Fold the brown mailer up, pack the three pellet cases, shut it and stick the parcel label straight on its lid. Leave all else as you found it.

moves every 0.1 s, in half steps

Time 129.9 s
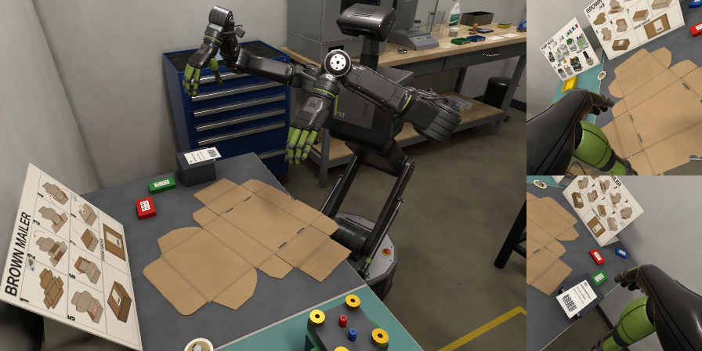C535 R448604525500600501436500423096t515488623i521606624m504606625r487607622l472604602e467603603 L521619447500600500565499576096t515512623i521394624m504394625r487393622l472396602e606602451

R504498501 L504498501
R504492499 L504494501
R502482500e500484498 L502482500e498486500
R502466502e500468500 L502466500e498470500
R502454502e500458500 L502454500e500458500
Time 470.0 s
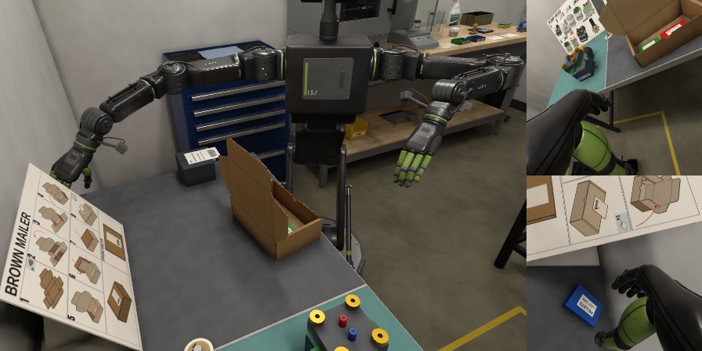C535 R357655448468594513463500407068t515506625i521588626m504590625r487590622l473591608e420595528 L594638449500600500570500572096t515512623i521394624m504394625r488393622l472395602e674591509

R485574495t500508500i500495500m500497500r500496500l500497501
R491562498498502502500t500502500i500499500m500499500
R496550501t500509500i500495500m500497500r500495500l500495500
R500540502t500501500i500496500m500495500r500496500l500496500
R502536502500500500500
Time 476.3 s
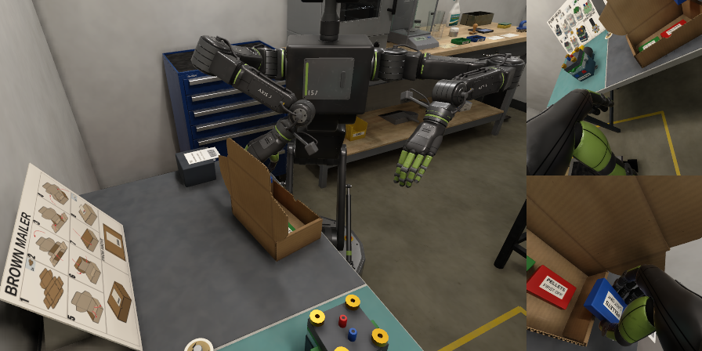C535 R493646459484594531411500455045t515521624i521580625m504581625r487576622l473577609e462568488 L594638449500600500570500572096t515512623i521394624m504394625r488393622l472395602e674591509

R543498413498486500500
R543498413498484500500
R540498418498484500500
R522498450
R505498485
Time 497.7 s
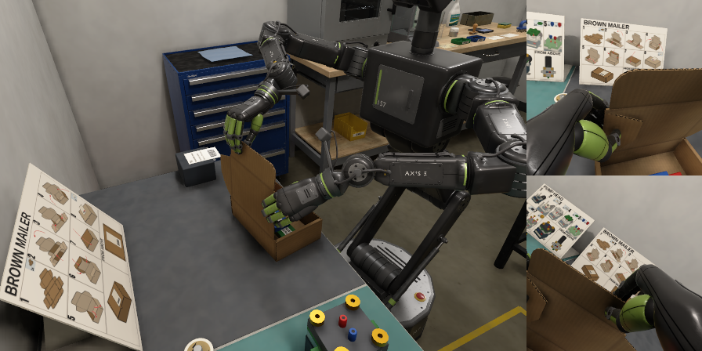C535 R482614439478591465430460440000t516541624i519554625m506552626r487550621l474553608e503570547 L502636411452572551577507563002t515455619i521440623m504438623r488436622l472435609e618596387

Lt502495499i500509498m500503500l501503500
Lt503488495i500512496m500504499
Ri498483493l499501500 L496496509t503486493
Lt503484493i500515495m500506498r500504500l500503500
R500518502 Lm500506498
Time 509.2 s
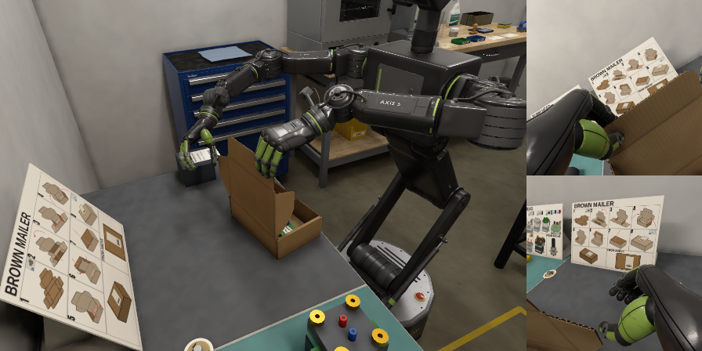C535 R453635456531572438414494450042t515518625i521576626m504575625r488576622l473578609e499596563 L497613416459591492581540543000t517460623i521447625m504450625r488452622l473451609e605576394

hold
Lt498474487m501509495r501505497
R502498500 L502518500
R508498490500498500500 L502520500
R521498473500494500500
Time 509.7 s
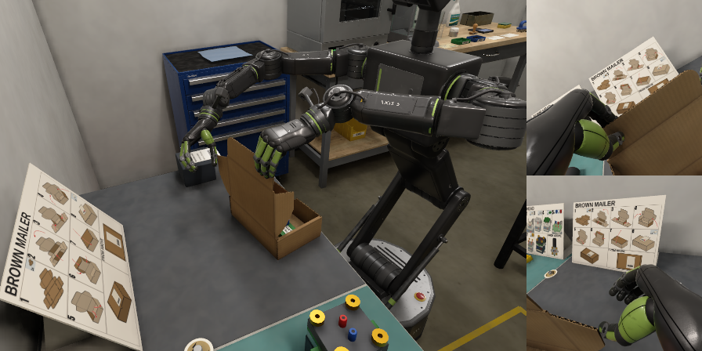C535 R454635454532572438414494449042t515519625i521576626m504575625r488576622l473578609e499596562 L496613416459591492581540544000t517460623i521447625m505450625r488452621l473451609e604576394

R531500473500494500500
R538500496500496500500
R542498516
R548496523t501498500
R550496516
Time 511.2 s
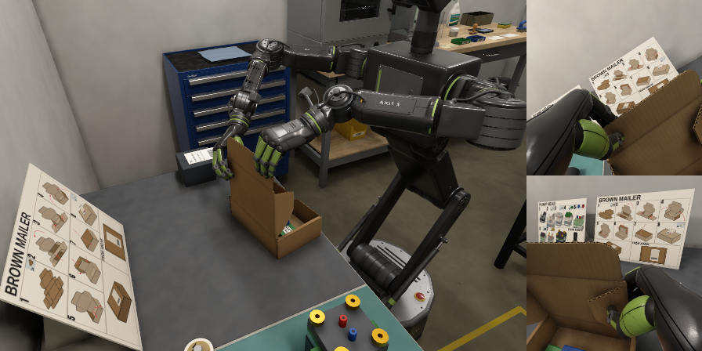C535 R477636445533572439415494447006t515545618i521565624m504568623r488570622l473572609e499587560 L496613416459591492581540544000t517460623i521447625m505450625r488452621l474450609e604576394

R508496490t502509497i499483495m500494499r500495500l500495500
R507496494t502506499m500494500r500494500l500494500
Rt501505499i500486496r500494500l500494500
Rt502508497i500486495m500496499
Rt502511496i500484495m500495499r500496500l500496500
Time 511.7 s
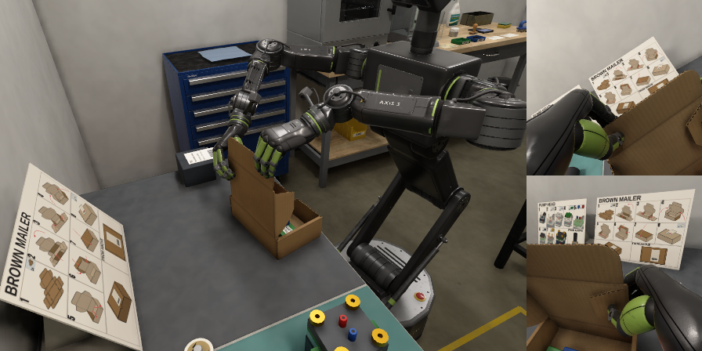C535 R477635445533572439415494447002t515546619i520562623m504563623r488564622l473565609e499587560 L496613416459591492581540544000t517460623i521448625m505450625r488452621l474450609e604576394

Rt502512495m500494498 Lt496474488l500500499
Ri500483494r500495498
Rt502513495i500483494m501494498r500494498l500498500
Rm501494498
Ri500483494m501493498l500498500
Rt502514494i500482494
hold
Rt502510496i500487496m500494498l500499500
Rt501506498i500490496m500496498r501496499
R509500496t500503499i500495498m500498499r500498499 Lt496474488l501499500
R507500503t500501500i500499500m501500500r499500500l500501500
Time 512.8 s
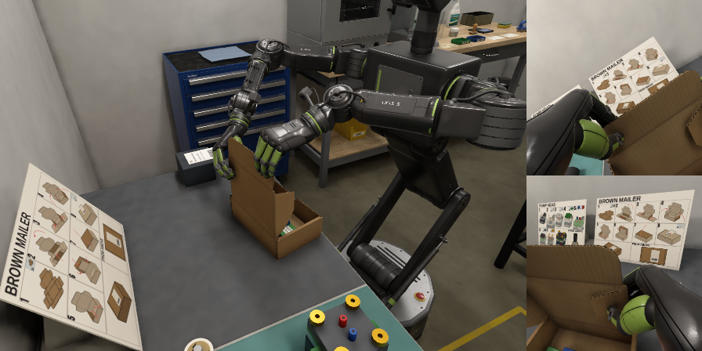C535 R477635445533571438415494447002t514544621i520561625m504562624r487562622l473560609e499587560 L496613416459591492581540544000t516460623i521448625m505450625r488452621l474449608e604576394

R506500509t500498500i500502500m500502500r500502500l500503500
R503500516t500496500i500503500m500503500r500504500l500505500 Ll499499500
R500500518t500498500i500499499m500500499r501500499l500502500
R496500521t500498500i500499499m500500499r500501499l500503500e501496516
R490500529t500486502i500505499m500506499r501505499l500512500e502494520
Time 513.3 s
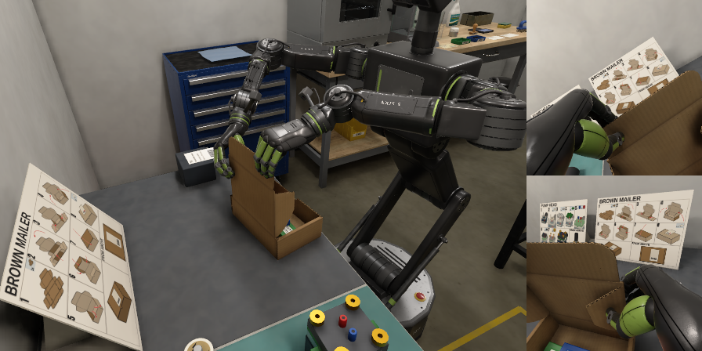C535 R478635448534571439416494446013t514540621i521567626m505568625r487567622l473564609e500587563 L497613416459591492581540544000t516460623i521447625m505450625r488451622l473448608e604576394

R478498539t500481502i500506499m499508499r500506499e505496532
R467498546t501477502i500508499m499510499r500509499l500510500
R456498544t501488502i500506500m499505501r500505500l500505500
R461498531i500502501m500500501
R481500514
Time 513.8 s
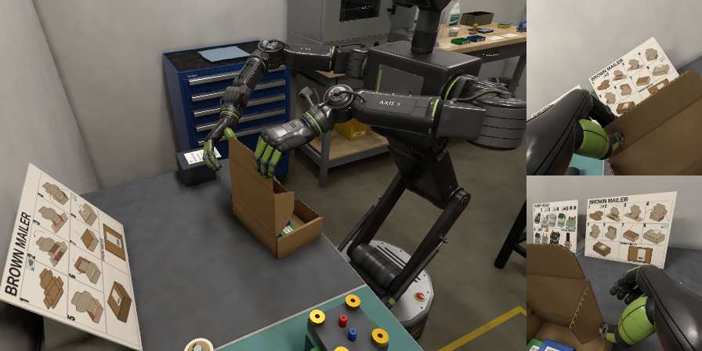C535 R469635458534572439416494447045t515517624i521577625m504577625r487576622l473577610e500589570 L496613416459591492580540544000t516460623i521447625m505450625r488451622l473448608e604576394

Rt500501500
Lt495475488
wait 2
R502498498
R499498496
hold
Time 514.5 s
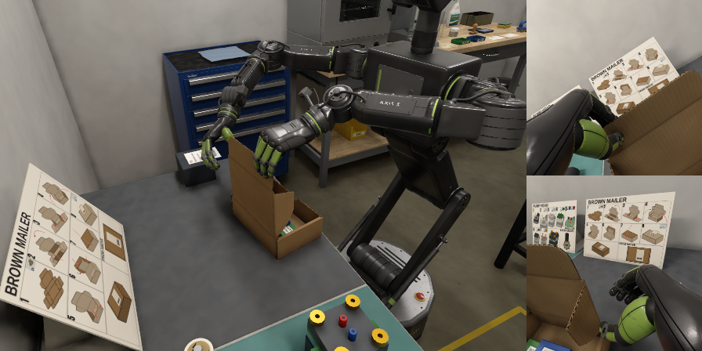C535 R468635458534572439416494447042t515518624i521576626m504575625r488576622l473578610e500590570 L496613416459591492580540544000t516460623i521447625m505450625r488451622l473448608e604576394

hold
hold
R512462520500502500500t500498500i500501500m500502500r500502500l500502500 L512512510493500508500
R520428537502504502500 L520504516487500517500
R516416527513502503500e510444518 L520504516483500524500
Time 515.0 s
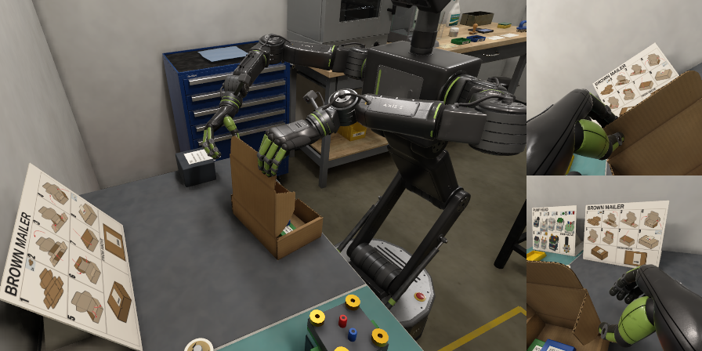C535 R470626463532573439415494448045t515517624i521576626m504577625r488578622l473579610e502586575 L498613417452587487577549541000t516460623i521447625m505450625r488451622l473448608e606578393

R511426504527498504500e504440479 L512508510481500526500
R505430483534494507500e502438449 L505508505479498529500
R503436475538494506500 L504510501479498529500r501507496
R508440470538494506500 L506514501479500529500e497540496
R515450464536492507500t500498500i500502500m500501500r500501500l500502500 L506516501479500529500e494540499
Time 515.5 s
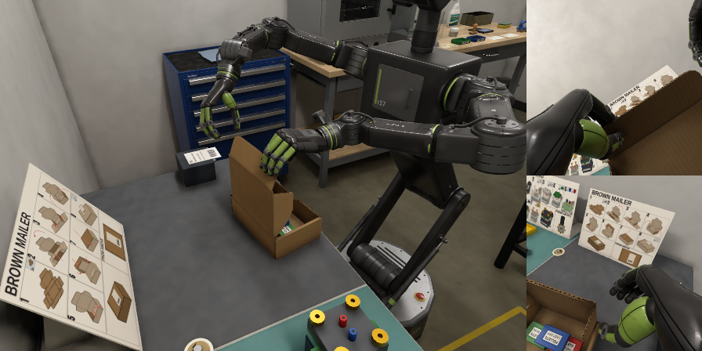C535 R471609459530590467417507444045t515517624i521577626m504577625r488578622l473579610e503570563 L499614418431567473561574530000t516460623i521447625m505450625r487451622l473448608e606586391

R527464452536492507500 L504518501479500527500
R537478441539494508500t500497500i500503500m500503500r500503500l500503499 L502522500477502527500
R549494431539494508500m500502500r500502500 L502526500477502527500
R556504425536494507500t500497500i500503500m500503500r500503500l500502500 L502528498477500525500
R558512425536494507500t500498500 L500532498477500525500e489542506
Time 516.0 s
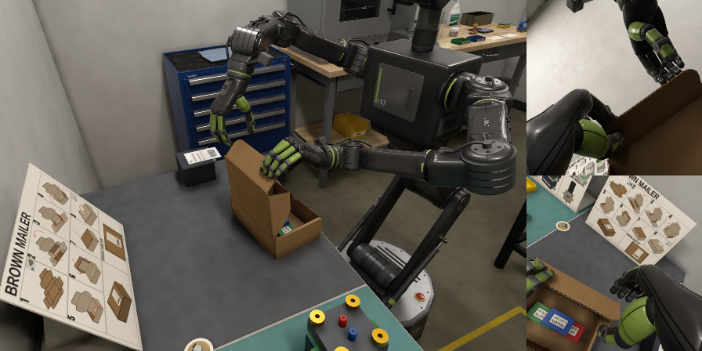C535 R482607443525597502420522444053t515513624i521580626m504581625r487581622l473583609e510560533 L499617418417541463540591512000t516460623i521447626m505450625r487451621l473448608e606598391

R553512430534494507500 L500536498476502523500e488540509
R536508458522496506500 L507536505480502512500e493528506
R516500487 L517530513484500503500t494476489i498519491r502507496
R499498504 L526526519489498494500
L529524522491498488500
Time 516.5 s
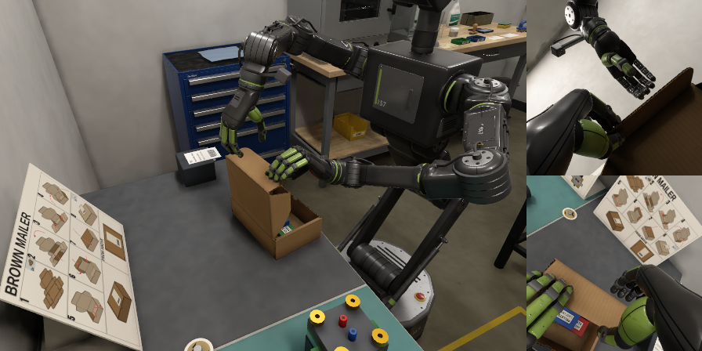C535 R488608435522596515420527446054t515512624i521581626m504581625r487582622l473584609e518562515 L503622421414529459533595497000t516461624i524448625m505450625r489454620l473448608e605603392

L519520514496500489500t495474487i496516492r500503498
Lt495472486i496515493m500508496r500501499
hold
Li494513494
Li496517492
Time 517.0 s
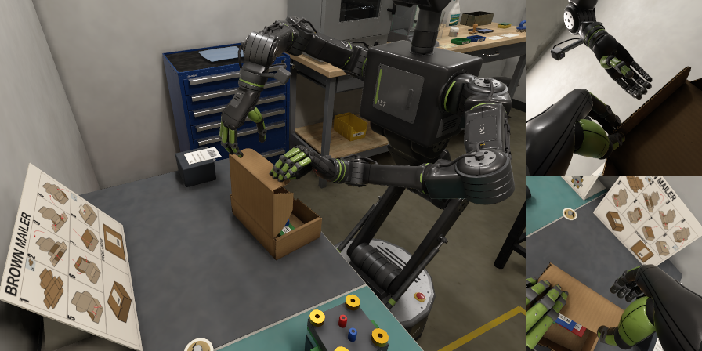C535 R488608435522596515420527446054t515512624i521581626m504581625r487582622l473584609e518562515 L504622422414530458534594496000t516461624i521447625m505449625r488454619l473448608e606603392

Lt495473487i497518491m499510495r500501500
R501498504
R501496506 L500512502i494515493m500508496r500500501
R499498506 Lm502505497
Lt495472486i495516493m502505498r500501500
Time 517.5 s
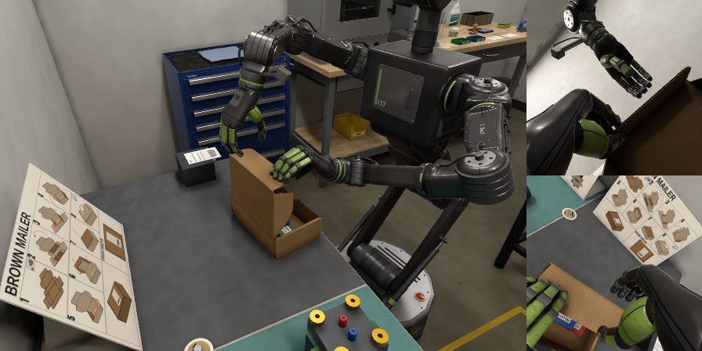C535 R488608436522596515420527446054t515512624i521581626m504581625r487582622l473584609e518562516 L504623422414530458534594496000t516461624i522447625m504450625r488453621l473448608e606603392

Li497519491m501508496
hold
L500498502500500500500
Lt496474487i499521490r501503499
hold
hold
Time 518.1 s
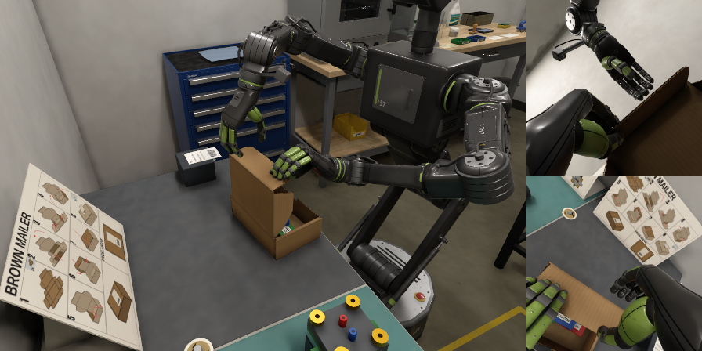C535 R487608436522596515420527446054t515512624i521581626m504581625r487582622l473584609e518562516 L504622422414529459534594496000t515460624i521447625m503450625r488453621l473448608e606603392

L500498502500500500500
hold
hold
hold
hold
L500498502500500500500
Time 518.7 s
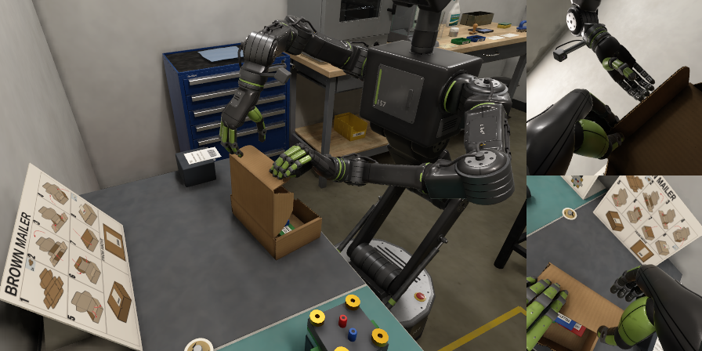C535 R488608436522596515420527446054t515512624i521581626m504581625r487582622l473584609e518562516 L504621422413528459533594496000t515460624i521447625m503450625r488453621l473448608e606603392

hold
hold
hold
R496522503 Lt498477489i499519491m501507496r500502499
R491544504502502498500 Lt498489496i500509497m501503499r500501500
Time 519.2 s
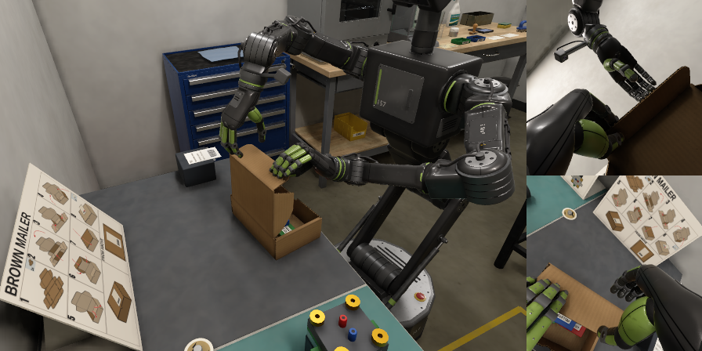C535 R487610436522596515420526446054t515512624i521581626m504581625r487582622l473584609e518562516 L504620422413528459532595496000t515460624i520447625m503450625r488453621l473448608e606603392

R489552504 Lt500501500i501500500m500499500r500499500
R492544502 Li501499500l500499500
R496530503 Lt500503500i500498500m500497500r500497500l500496500
R499518504 Lt499500500i499500500m500500499r500499500l500498500
R501514504t500502500 Lt499504500i500496500m500495500r500494500l500494500
